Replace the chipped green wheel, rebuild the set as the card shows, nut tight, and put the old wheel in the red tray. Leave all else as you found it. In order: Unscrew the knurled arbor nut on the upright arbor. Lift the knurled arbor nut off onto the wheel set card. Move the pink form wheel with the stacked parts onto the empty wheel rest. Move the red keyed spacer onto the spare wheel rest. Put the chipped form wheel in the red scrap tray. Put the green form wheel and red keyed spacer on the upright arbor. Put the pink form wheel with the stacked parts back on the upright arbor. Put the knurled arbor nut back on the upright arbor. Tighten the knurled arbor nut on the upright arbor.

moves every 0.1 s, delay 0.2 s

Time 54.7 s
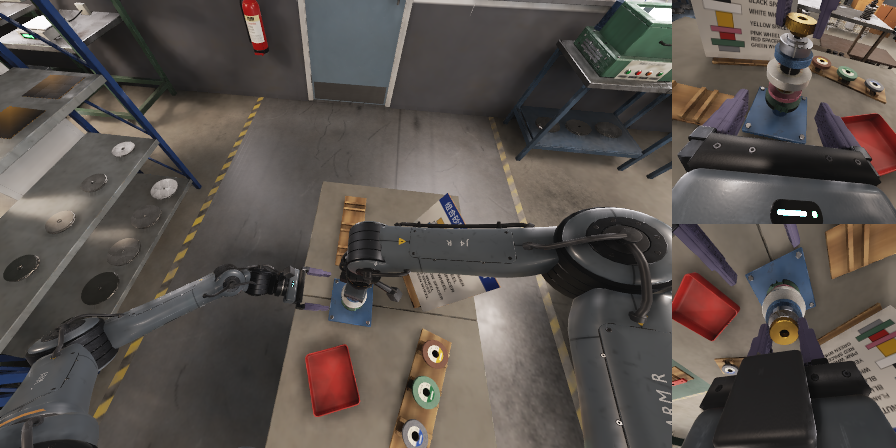C561 R512665290500600500511500599039e576562276 L492682292594534495494500400094e375623251

R500500500500441500500
R500500500500441500500e491484500
R500500500500441500500
R500500500500441500500
R500500500500441500500e488484499
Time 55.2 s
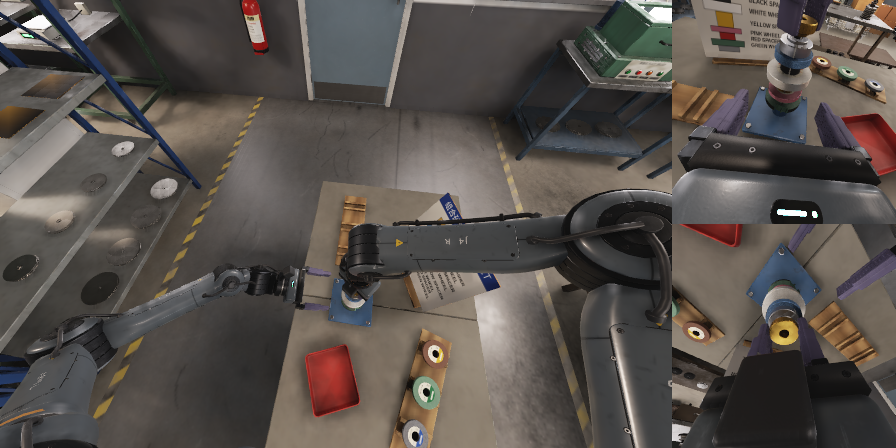C561 R512665290500600500415500553039e571553276 L492681292594534495494500400094e375622251

R500500500500441500500
R500500500500441500500
R500500500500441500500e485482497
R500500500500441500500
R500500500500440500500
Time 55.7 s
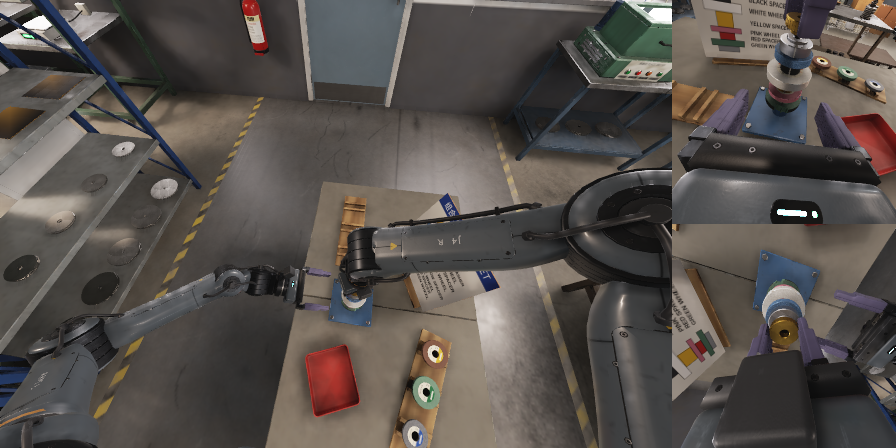C561 R512665290500600500415500447039e564544275 L492682292594534495494500400094e375623251

R500500500500441500500e494494499
R500500500500441500500e498498500
R500500500500441500500e499499500
R500500500500442500500e501500500
R500500500500446500500e508506501
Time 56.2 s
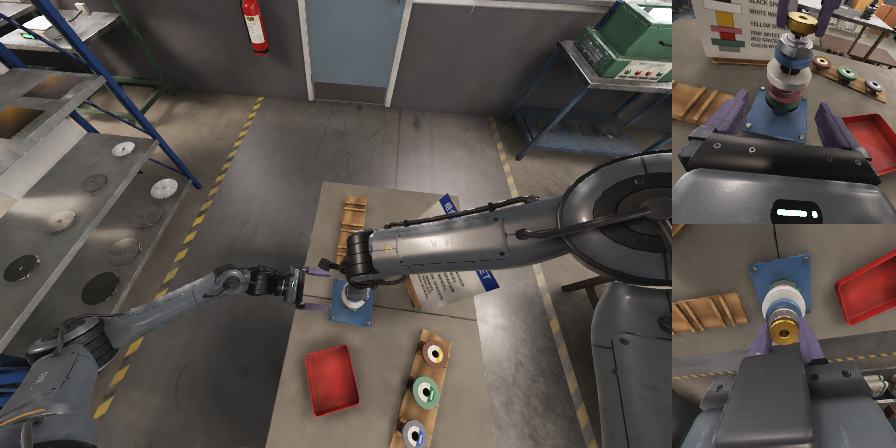C561 R512665290500600500511500401039e560540274 L492682292594534495494500400094e375623251

R500500500500453500500e506505501
R500500500500472500500
hold
hold
hold
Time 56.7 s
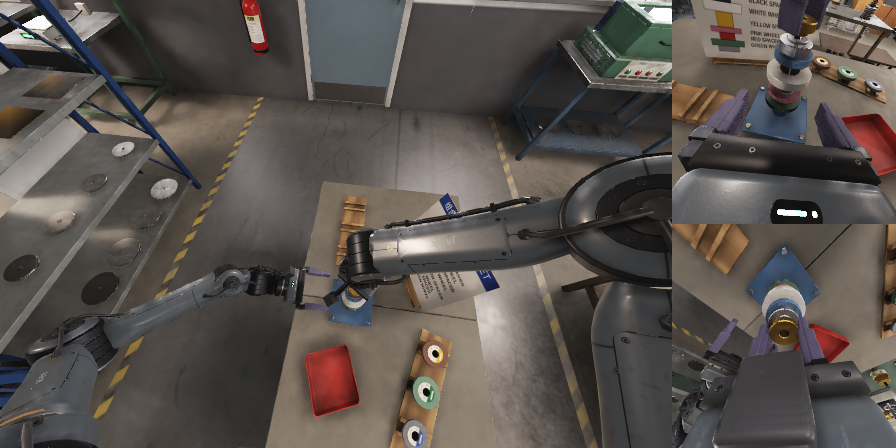C561 R512665290500600500577500437039e562541274 L492682292594534495494500400094e375623251

R500501500500500500511
hold
hold
hold
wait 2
R500499500500511500500
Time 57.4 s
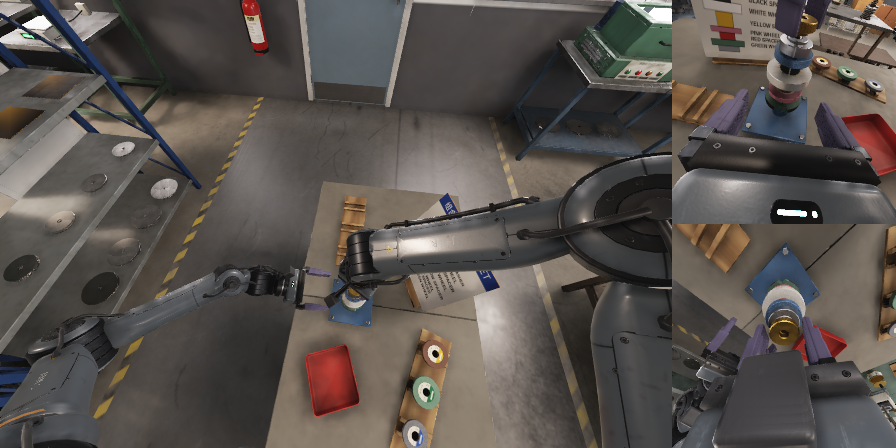C561 R512665290500600500578500437050e562541274 L492682292594534495494500400094e375623251

R500499500500530500500
R500500500500545500500
R500501500500554500500
R500500500500558500500
R500500500500559500500e513513501
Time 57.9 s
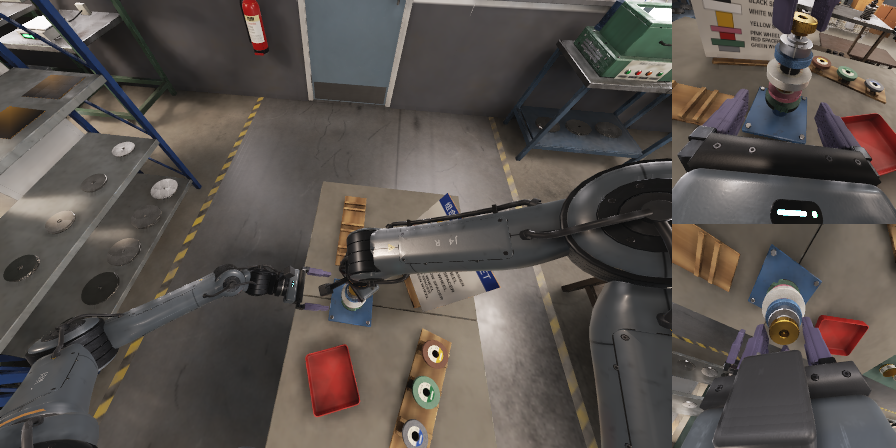C561 R512665290500600500537500407050e566547275 L492682292594534495494500400094e375623251

R500500500500558500500
R500500500500559500500
R500500500500559500500
R501501500500559500500e507516501
R500500500500559500500
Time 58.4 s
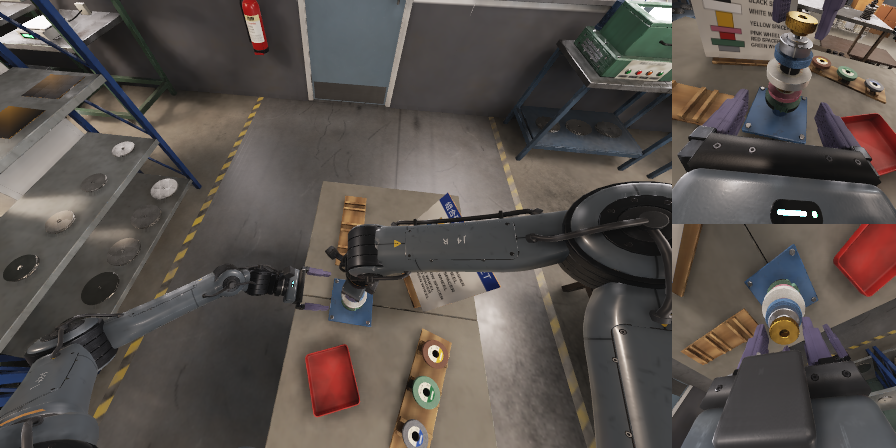C561 R512665290500600500433500426050e573555276 L492681292594534495494500400094e375622251

R500500501500559500500
R500501500500559500500
R500500500500559499500e504512500
R500500500499559499500
R499500500500559500500
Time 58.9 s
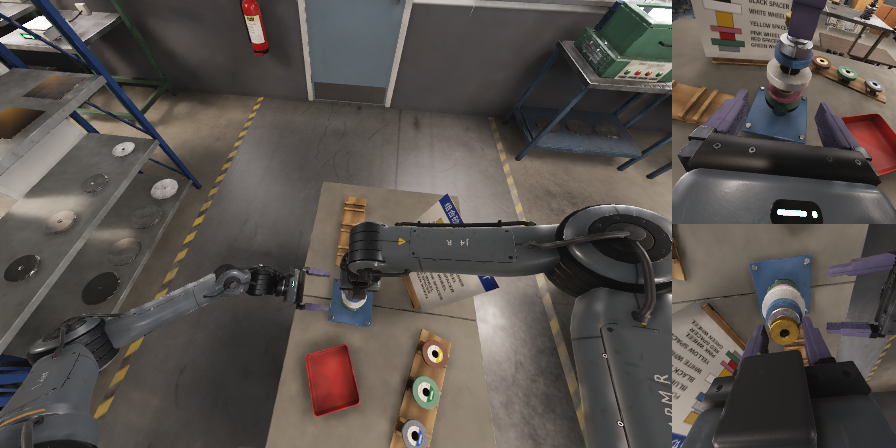C561 R512666290500600500404500528050e577564276 L492682292594534495494500400094e375623251

R500500500500559500500e504508499
R500500499500558500500e501500500
R500500500500559500500e499499500 Le500500501
R500500500500559500500e498497500 Le500499501
R500500500500559500500
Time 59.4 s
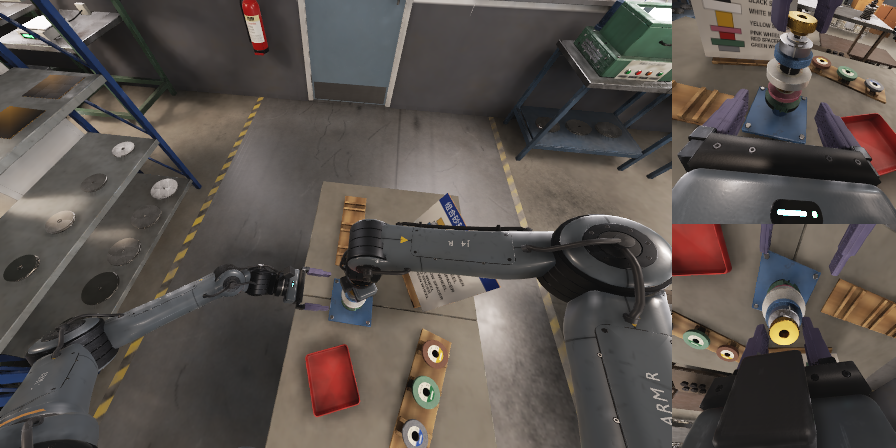C561 R512665290500600500483500599050e578567276 L492682292594534495494500400094e375622251

R500500500500558500500e500499500
R501500500499556500500e498497500 Le500500501
R500500501500552500500
R500500500500538500500
R500500499500517500500
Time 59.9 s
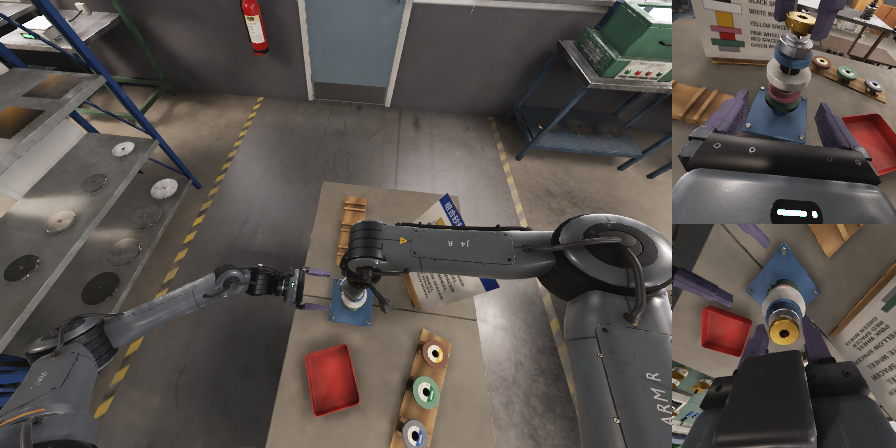C561 R512665290500600500580500560050e578568276 L492682292594534495494500400094e375622251

R500500500500504500500
hold
hold
R500500500500500500460
R500500500500500500460
R500500500500500500460
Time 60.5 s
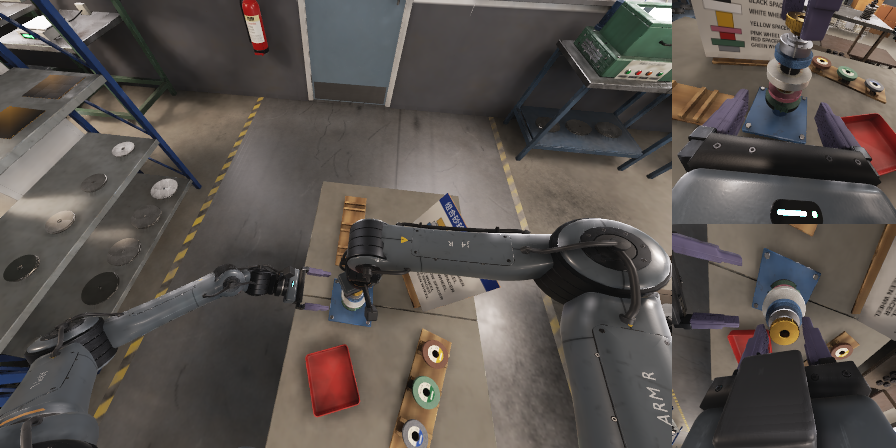C561 R512665290500600500592500539050e579569276 L492682292594534495494500400094e375622251

hold
R500500500500500500460
hold
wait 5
R500500500500480500500
R500500500500459500500e496488501
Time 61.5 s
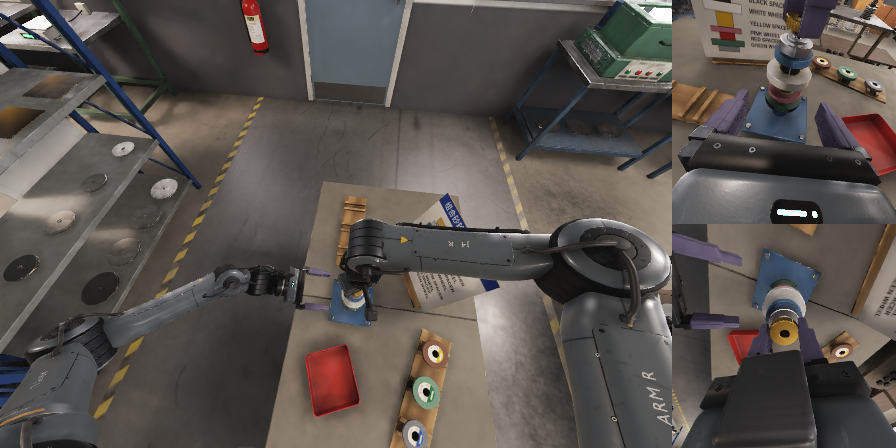C561 R512665290500600500592500539039e579569276 L492682292594534495494500400094e375622251

R500500500500448500500
R500500500500444500500
R500500500500442500500e494485501
R500500500500441500500
R500500500500441500500e494483500
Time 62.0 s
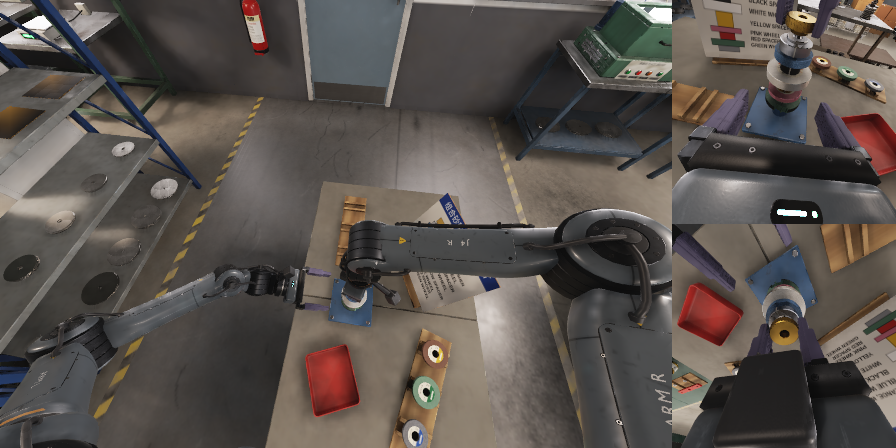C561 R512665290500600500522500597039e576563276 L492682292594534495494500400094e375622251

R500500500500441500500
R500500500500441500500
R500500500500441500500e490483500
R500500500500441500500
R500500500500441500500
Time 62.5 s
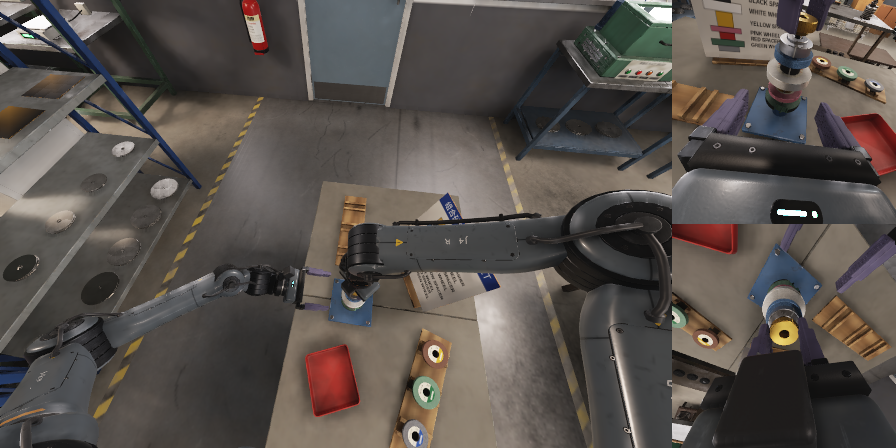C561 R512665290500600500422500562039e572554276 L492681292594534495494500400094e375622251

R500500500500441500500e489483498
R500500500500441500500
R500500500500441500500
R500500500500441501500e486483497
R500500500500441500500
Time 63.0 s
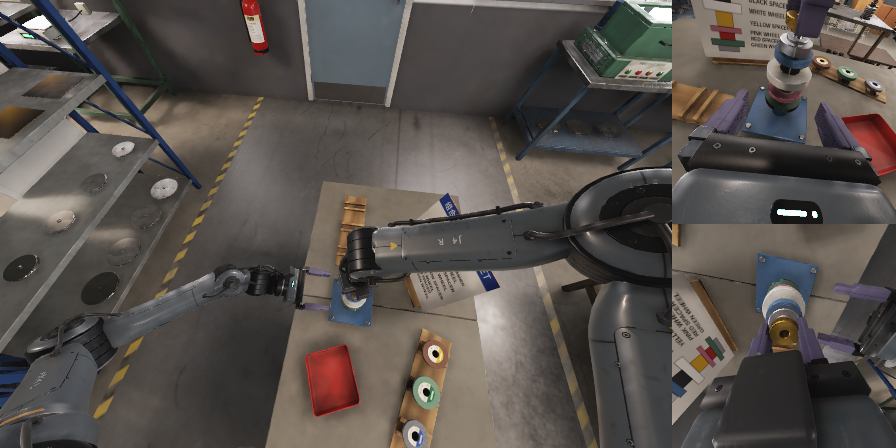C561 R512665290500600500410500457039e566545275 L492681292594534495494500400094e375622251

R500500500500441500500
R500500500500441500500e495495499
R500500500500441500500e501500500
R500500500500441500500e499499500
R500500500500441500500e503503501
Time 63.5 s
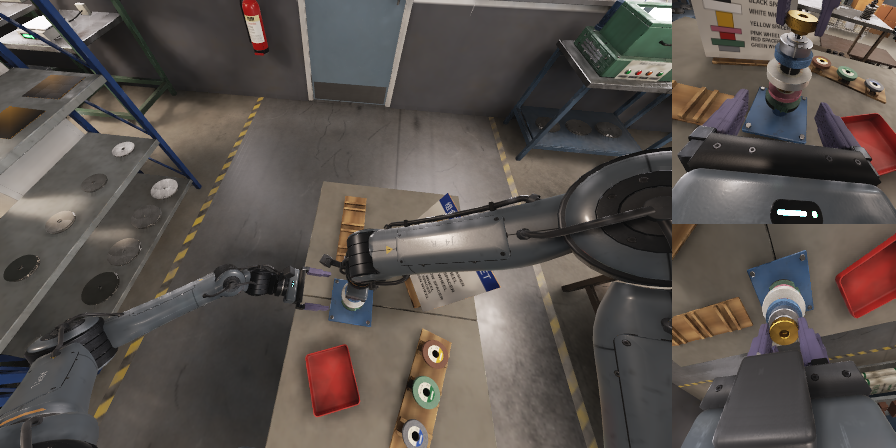C561 R512665290500600500500500400039e561540274 L492682292594534495494500400094e375622251

R500500500500446500500e508508502
R500500500500454500500
R500500500499472500500
R500500500500490500500
hold
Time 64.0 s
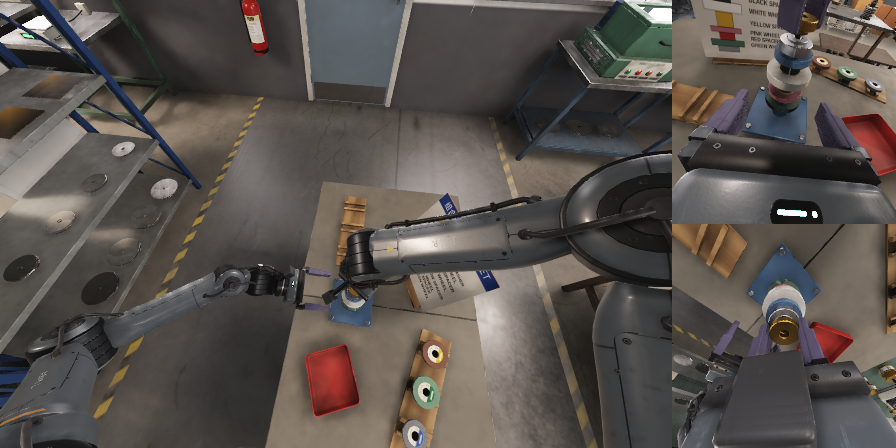C561 R512665290500600500577500436039e561540274 L492682292594534495494500400094e375622251

hold
R500500500500500500511
hold
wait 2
R500500500500504500500
R500500500500520500500
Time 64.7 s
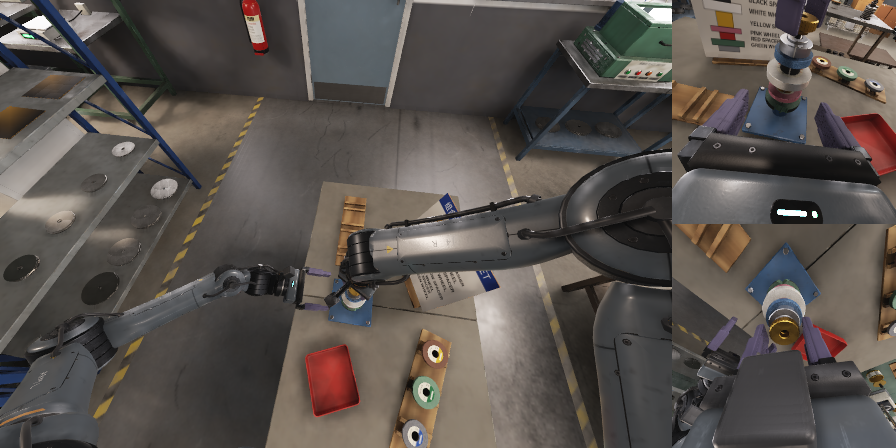C561 R512665290500600500578500437050e561540274 L492682292594534495494500400094e375622251

R500500500500538500500
R500500500500551500500
R500501500500556500500
R500500500500558500500
R500500500500559500500
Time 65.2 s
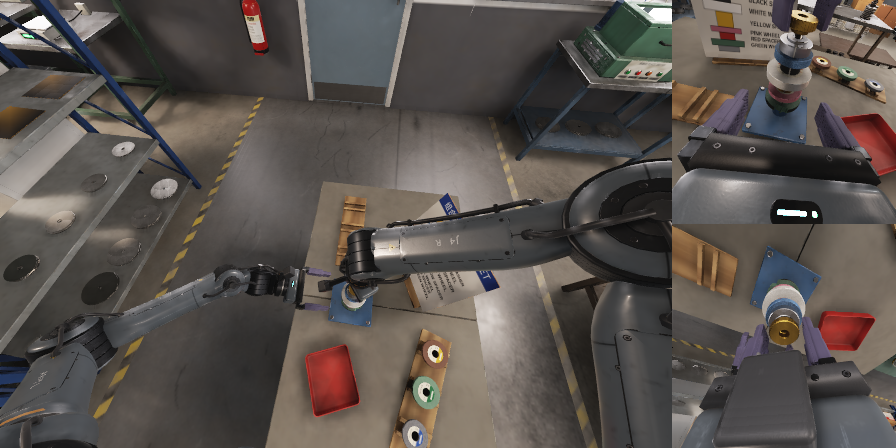C561 R512665290500600500527500404050e567546275 L492682292594534495494500400094e375622251

R500500500500559500500e510514501
R500500500500559500500
R500500500500559500500
R500500500500559500500
R500501500500559500500
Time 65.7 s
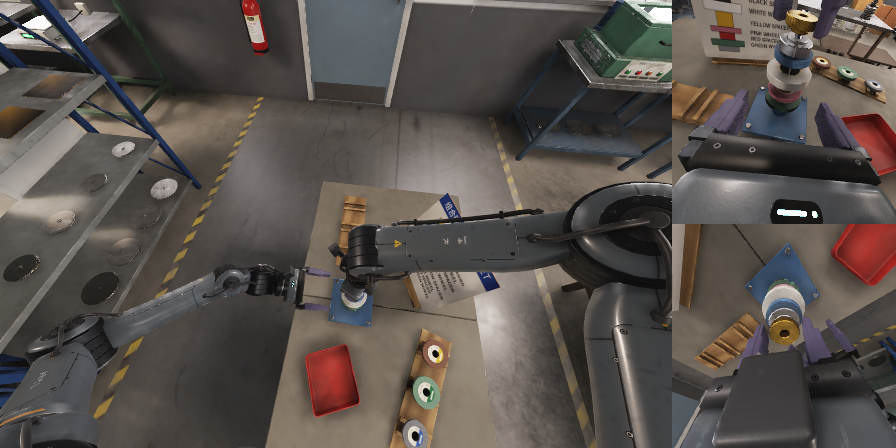C561 R512665290500600500425500434050e573555276 L492681292594534495494500400094e375622251

R500501500500558500500e506513500
R499500500499558500500
R500500501500559500500
R500500500500559499500
R500500499500559499500e503513500
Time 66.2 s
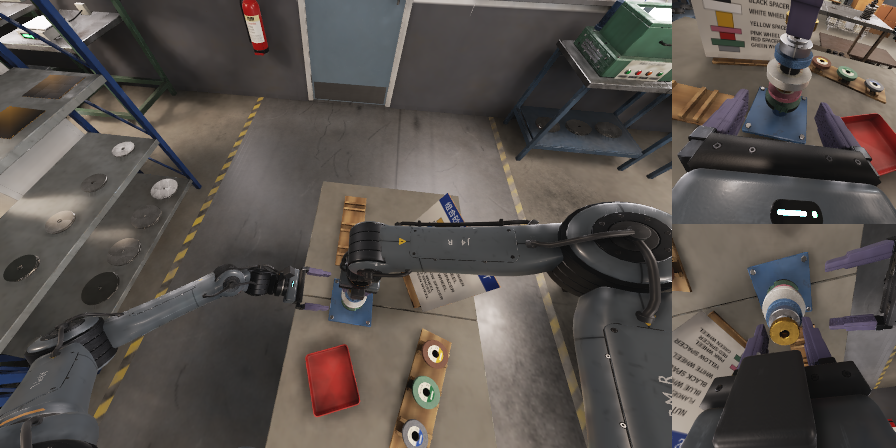C561 R512665290499600500408500539050e577564276 L492682292594534495494500400094e375622251

R500500500500559500500e501503499
R500500500500559500500e500499500
R500500500500559500500e500500500
R499500500500559500500e499498500 Le501499500
R500500500500559500500
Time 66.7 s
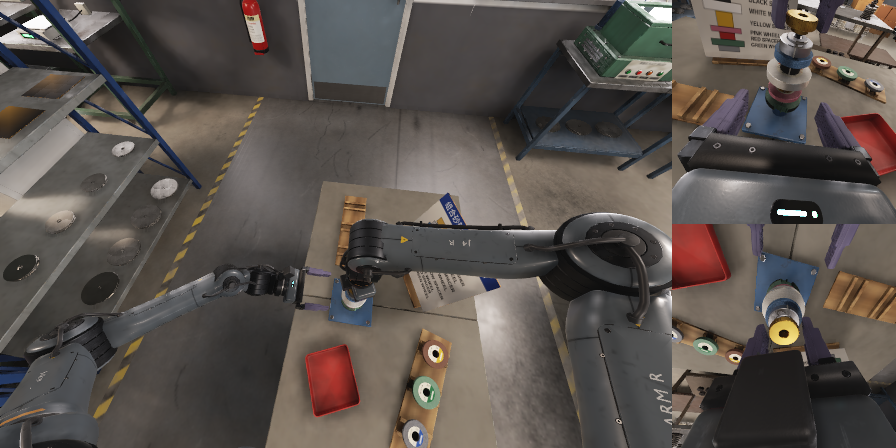C561 R512664290500600500495500600050e578566276 L492681292594534495494500400094e375622251

R500500500500558500500e501501500
R500500500500554500500e499497500 Le500501500
R500499500500546500500
R500500500499527500500
R500501500500509500500
